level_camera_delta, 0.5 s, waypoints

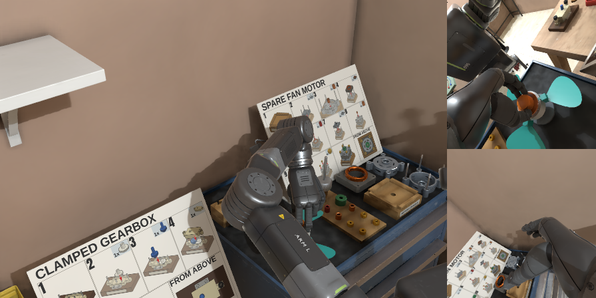R 602 510 973, -62 43 66, 73 1 68, 96, tips 15 -12 123, 21 106 124, 4 106 125, -13 107 122, -28 104 102. L 156 795 928, 0 100 0, -17 0 98, 28, tips 14 -24 125, 24 -67 125, 6 -68 125, -10 -43 56, -22 -42 51. Base. Camera 886, -2 53 85, 100 3 0

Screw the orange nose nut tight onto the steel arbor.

R500500500 L500500500500478500516t500509500i500489500m500490500r500502503l501502503 B500500500
